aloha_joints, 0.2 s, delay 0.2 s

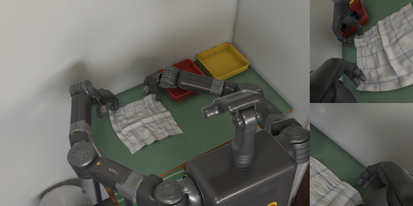R joints 75 11 -71 62 39 -65 47, 670 -31 24, 2 0 -100, 99 10 2, 46, tips 15 16 124, 23 77 125, 6 77 125, -10 40 66, -22 39 60. L joints 84 33 -76 57 103 -68 -56, 630 195 66, 4 7 -100, -29 95 5, 46, tips 15 -16 124, 24 -77 125, 6 -77 125, -10 -40 67, -21 -39 60. Torso joints 241. Base. Camera -581 574 1588, 58 -29 -76, -45 -89 -1
[1.462, 0.572, -1.324, 0.994, 1.799, -1.187, -0.976, 0.48, 0.015, -0.016, 0.124, 0.024, -0.077, 0.125, 0.006, -0.077, 0.125, -0.010, -0.040, 0.067, -0.021, -0.039, 0.060, 1.303, 0.193, -1.238, 1.090, 0.672, -1.140, 0.815, 0.48, 0.015, 0.016, 0.124, 0.023, 0.077, 0.125, 0.006, 0.077, 0.125, -0.010, 0.040, 0.066, -0.022, 0.039, 0.060, 0.241, 0.000, 0.000, 0.000]

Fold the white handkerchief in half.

[1.456, 0.602, -1.330, 1.066, 1.776, -1.147, -0.877, 0.48, 0.015, -0.016, 0.124, 0.024, -0.077, 0.125, 0.006, -0.077, 0.125, -0.010, -0.040, 0.067, -0.021, -0.039, 0.060, 1.310, 0.192, -1.234, 1.089, 0.677, -1.146, 0.809, 0.48, 0.015, 0.016, 0.124, 0.023, 0.077, 0.125, 0.006, 0.077, 0.125, -0.010, 0.040, 0.066, -0.021, 0.039, 0.060, 0.241, 0.000, 0.000, 0.000]
